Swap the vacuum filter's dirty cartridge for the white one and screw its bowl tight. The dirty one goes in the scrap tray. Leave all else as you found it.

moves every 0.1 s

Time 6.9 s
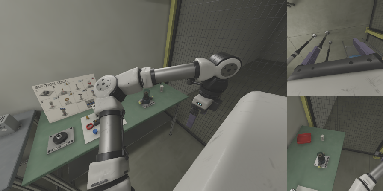C535 R558581320501600500579500562110e471547322

hold
B500499500
B502496500
B504493500
B505489500
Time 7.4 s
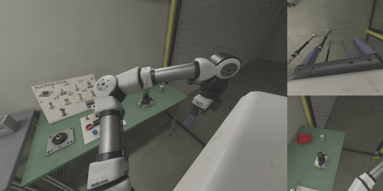C535 R558581320501600500579500562110e471547322

B506485500
B508482500
B510479500
B512475500
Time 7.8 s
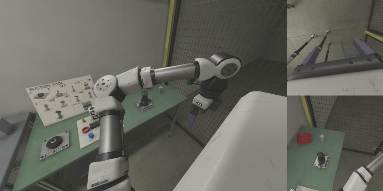C535 R558581320501600500579500562110e471547322

B513472500
B514470500
B515467500
B517464500
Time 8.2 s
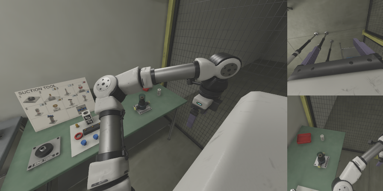C535 R558581320501600500579499562110e471547322

B518462500
B519460500
B519459500
B520457500
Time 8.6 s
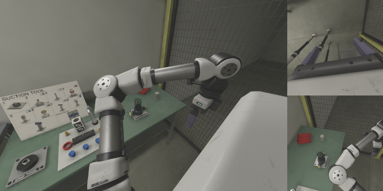C535 R558581320501600500579500562110e471547322

B520456500
B521455500
B521455500
B522454500
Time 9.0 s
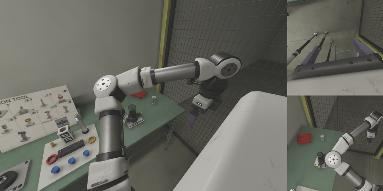C535 R558581320501600500579500562110e471547322

B521454500
B521455500
B521456500
B521456500
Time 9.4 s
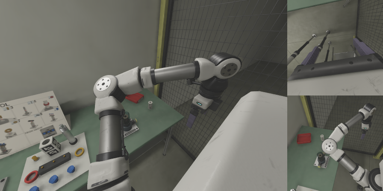C535 R558581320500600500579500562110e471547322

B520457500
B519459500
B518461500
B517463500
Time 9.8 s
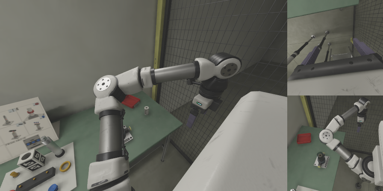C535 R558581320500600500579500562110e471547322

B516465500
B515467500
B514470500
B513473500
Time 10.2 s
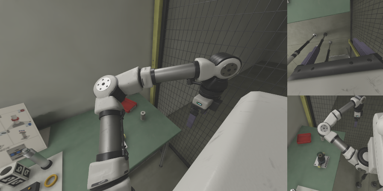C535 R558581319500600500579500562110e471547322

B511476500
B510480500
B508483500
B506486500
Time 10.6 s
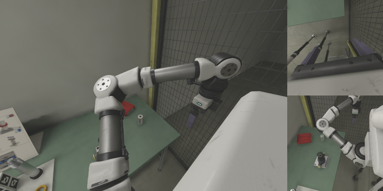C535 R558581319500600500579500562110e471547322

B504490500
B503494500
hold
hold
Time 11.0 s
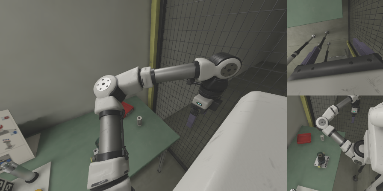C535 R558581319500600500579500562110e471547322

hold
hold
hold
R487503499500503500500
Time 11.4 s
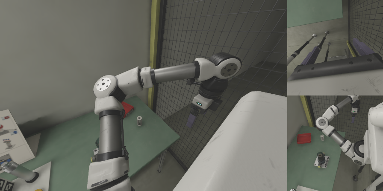C535 R558581319501600500579500562110e471547322

R473507498500506500500
R460510498500508500500
R453511498500510500500e452510486
R450512497499511500500e449506479
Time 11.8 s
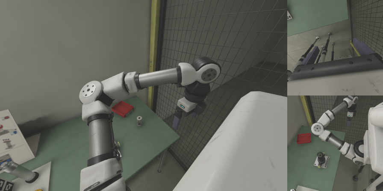C535 R542585319501600501585499552110e456551319

R449513496499512501500e450509477
R448513497500512501500e450507471
R448513497500511501500e449500462
R448512496499511500500e452503459
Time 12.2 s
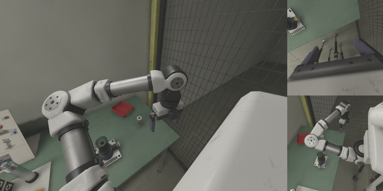C535 R520591317500600500593499537110e434553306

R448512496499511500500e455506456
R448513497500511501500e460506454
R449513497500511501500e463503449
R449513497500512500500e467508448
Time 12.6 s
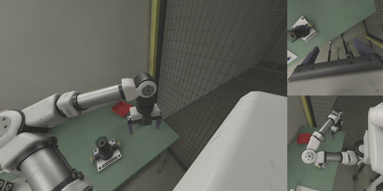C535 R498596316500600500598500521110e415556286

R448513497500512500500e471509446
R448512497500511501500e477504445
R449512497499511501500e481504446
R449513497499511500500e486505447
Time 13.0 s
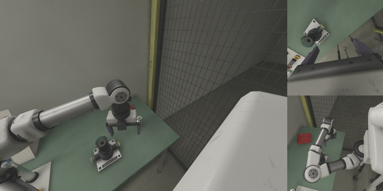C535 R476601315500600500600500504110e404559263

R449513497500511500500e490507450
R450512497500512501500e491514457
R452511497500511501500e493521465
R461510498500509500500e496518473
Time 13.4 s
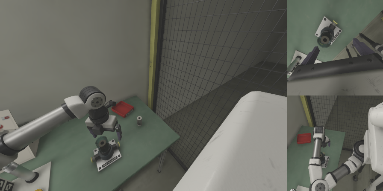C535 R455607313500600500599500488110e400566244

R472507499500506500500e498512482
R486503500500503501500e498507491
R495501500
hold
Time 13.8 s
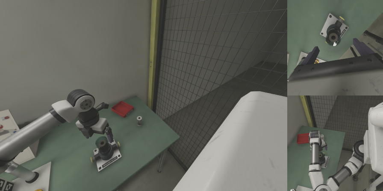C535 R447609313500600500598500482110e400570239

hold
hold
R500505502501503500474
R499510503501507500462
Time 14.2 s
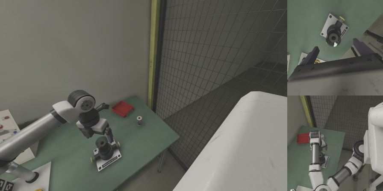C535 R447610313500600500598500479108e399570239

R497517504500510500500
R497522504500511500500
R498527503500510500500
R500528501500508500500
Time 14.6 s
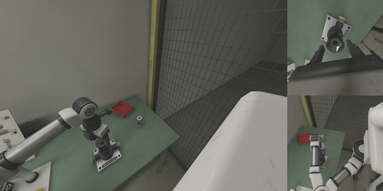C535 R446620315500600500594500465072e399576240

R500525500500506500500
R500519500500504500500
R500511500500502500500
hold
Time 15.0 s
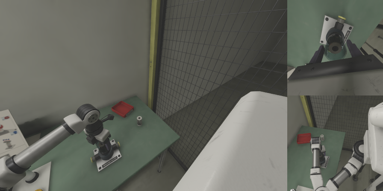C535 R446627315500600500592500460072e399581239

hold
R500499500500500500460
R500500500500500500460
R500500500500500500460
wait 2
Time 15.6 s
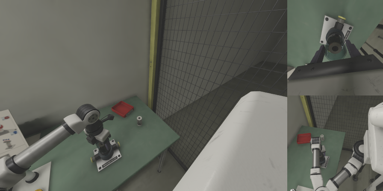C535 R446627315500600500592500460060e399581239

R500500500500500500460
R500500500500500500490
R500500500500500500490
R500500500500500500490
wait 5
R500500500500491500500
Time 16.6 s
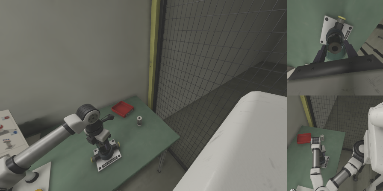C535 R446627315500600500592500461057e399581239

R500500500500480500500
R500500500500468500500
R500500500500459500500
R500500501500452500500
